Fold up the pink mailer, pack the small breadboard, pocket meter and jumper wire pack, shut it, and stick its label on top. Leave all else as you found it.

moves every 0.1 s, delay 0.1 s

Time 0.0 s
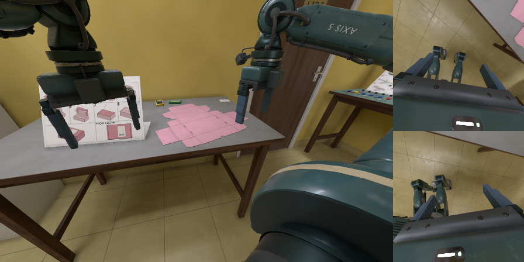C530 R540538337500600499579500561110e601504299 L451539312500600500579500561110e414496247 E462531

hold
R500498500 L500498500
R500494500e500494500 L500494500e500494500
R500487500e500487500 L500487500e500487500
R500481500e500481500 L500481500e500481500
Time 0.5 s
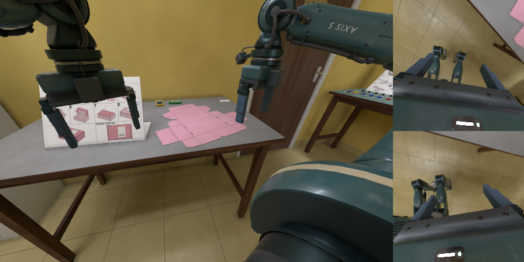C530 R540537337500600499579500561110e601504299 L451538312500600500579500561110e415496247 E462531

R500476500e499478500 L500476500e501478500
R500473500e499476499 L500473500e502477500
R500476500e499477499 L500475500e501478500
R500479500e500479500 L500479500e500479500
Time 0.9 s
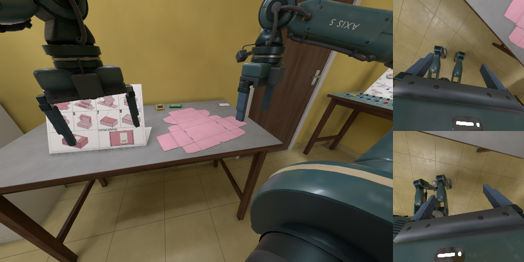C530 R540536337500600499579500561110e600503299 L451536312500600500579500561110e415495247 E462531

R500480500e500479500 L500480500e500479500
R500480500e500480500 L500481500e500479500
R500481500e500480500 L500481500e499480500
R500480500e500480501 L500480500e499480500
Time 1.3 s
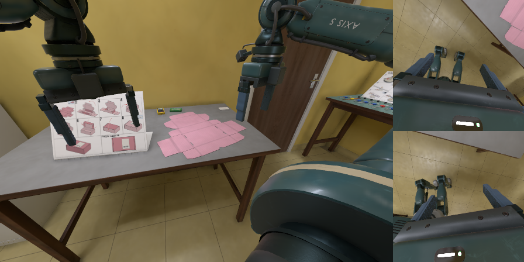C530 R540536337500600499579500561110e600503299 L451537312500600500579500561110e415495247 E462531

R500479500e500479500 L500479500e500479500
R500479500e500479500 L500479500e500479500
R500479500e500479500 L500479500e500479500
R500480500e500479500 L500480500e500479500
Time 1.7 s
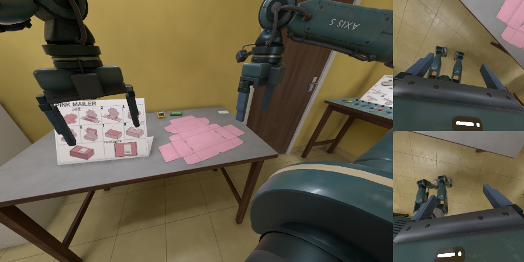C530 R540536337500600499579500561110e601504299 L451537312500600500579500561110e415495247 E462531

R500480500e500479500 L500480500e500479500
R500479500e500479500 L500479500e500479500
R500480500e500480501 L500480500e499480500
R500484500e501482501 L500484500e498481500
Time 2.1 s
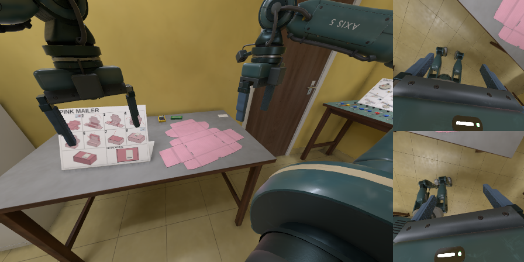C530 R540536337500600499579500561110e601504299 L451537312500600500579500561110e415495247 E462531

R500491500e502488501 L500491500e498486500
hold
hold
L500499500
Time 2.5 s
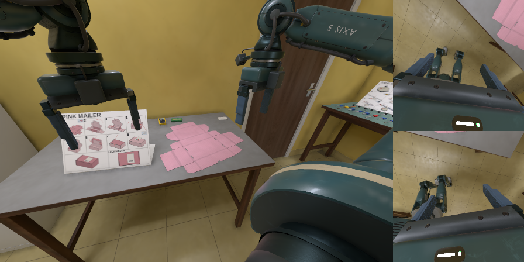C530 R540538336500600499579500561110e601505300 L451539312500600500579500561110e414496247 E462531

hold
hold
E505502
E526512
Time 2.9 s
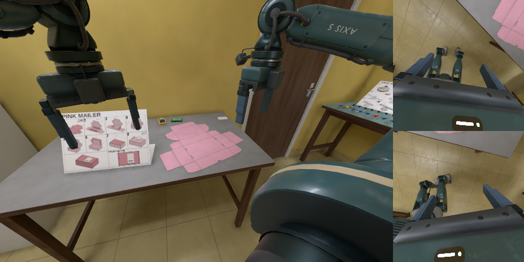C530 R540538336500600499579500561110e601505299 L452539312500600500579500561110e414496248 E463531

E558527
E591542
E612551
E615552
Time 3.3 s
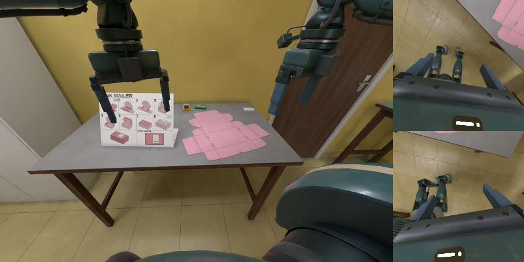C538 R571535320500600499594500534110e618502267 L479536324500600500594500534110e424493273 E480539

E597544
E564529
hold
hold
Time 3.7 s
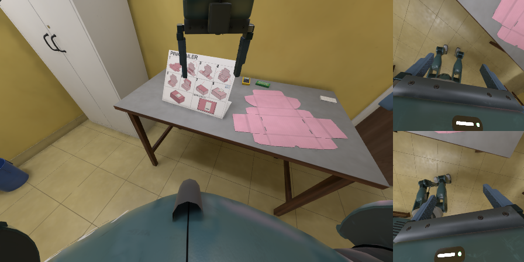C547 R597532294500600499600500502110e624499227 L511533327500600500600500501110e443490298 E499548

hold
hold
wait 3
R499500500
R497501501501501502500
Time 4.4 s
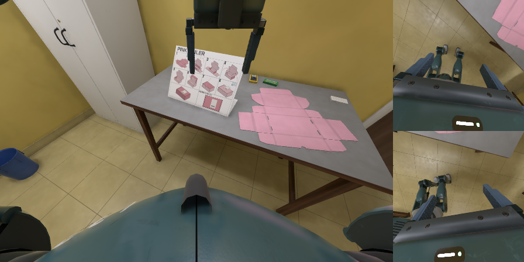C548 R598532292500600499600500500110e623498226 L513532327500600500600500500110e444490298 E500548

R494502503501502504500
R490504505502503507500e501502500
R486505506502504509500e501502499
R482505507503505511500e502504499
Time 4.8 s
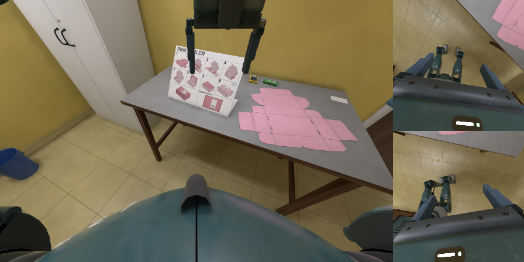C548 R594533294491600502600509496110e624499226 L513532327500600500600500500110e444490298 E500548

R478505508503506514500e503505499
R474505509503508517500e503506499
R471503511502510519500e504508499
R468500512502512522500e504509500
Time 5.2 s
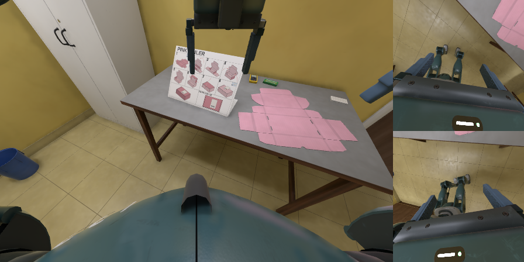C548 R583535298469595508594531486110e625502226 L513533327500600500600500500110e444490298 E500548

R466497514501514525500e505510499
R465493515500515527500e505511499
R465489516498517529500e505511500
R466484518495519532500e505512500
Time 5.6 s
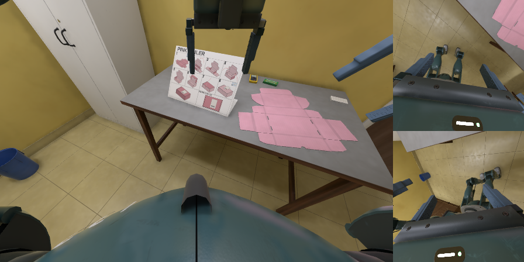C548 R569533304439578517571563467110e627506225 L513532327500600500600500500110e444490298 E500548

R468479520493521534500e505513500
R473476522490522536500e505513500
R478472525487524538500
R486471529484525540500
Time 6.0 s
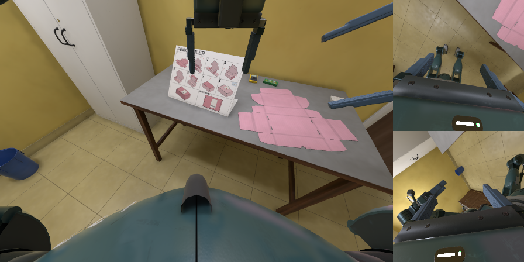C548 R557523313416544532519579442110e629511226 L513532327500600500600500500110e444490298 E500548

R494473532480525542500
R503477534477525543500
R511483536474526543500
R519492538471526544500
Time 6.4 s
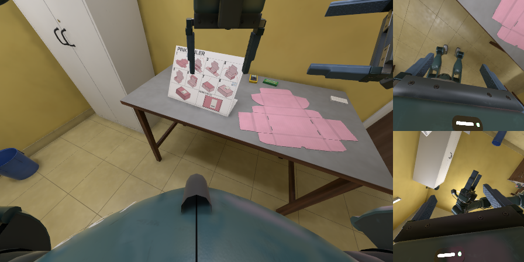C548 R557513327417506556453547425110e631517227 L513532327500600500600500500110e444490298 E500548

R525504538468525544500
R529518536465525544500
R530532532462526543500
R529546526460526542500 L500500500
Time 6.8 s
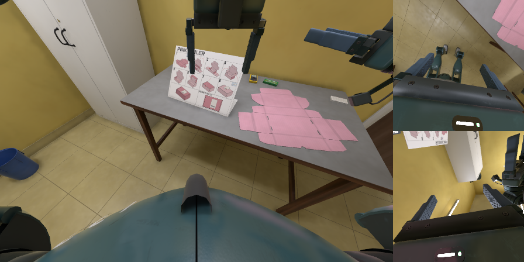C548 R568519342444497583422469446110e633523230 L513532327500600500600500500110e444490298 E500548

R526560518458525540500
R521570509457526538500
R517574499457527535500e502515512
R517569493459528532500e502518513
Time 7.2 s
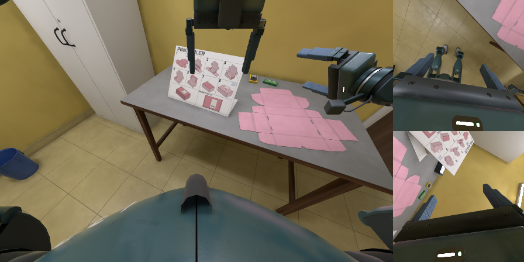C548 R577547347471529591448415510110e634529233 L513532327500600500600500500110e444490298 E500548

R518560492463530530500
R517552490466532528500
R513547487467533526500
R505542486468533525500
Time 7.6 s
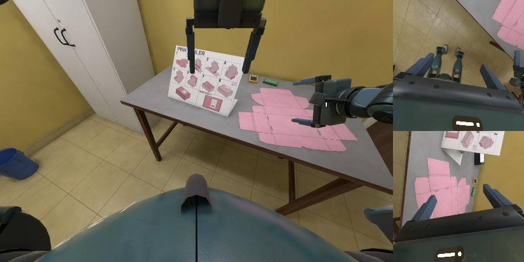C548 R584569343488564576502424565110e634535241 L513532327500600500600500500110e444490298 E500548

R493535493472532526500e496519535
R482526503476530526500e494514540
R475519508479528523500e490510544
R473515508480526520500e488510542
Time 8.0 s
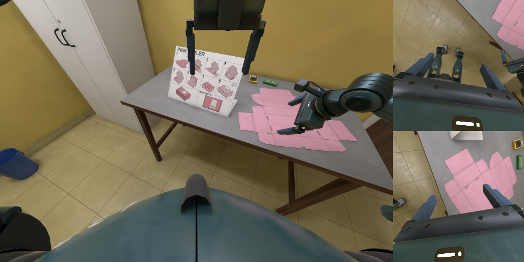C548 R578581343488585552555462575110e631542256 L513533327500600500600500500110e444490298 E500548

R472512506481525516500e486506540
R472508504482524513500e483502540
R473505503482522509500e483498537
R475502502483521506500e482495535
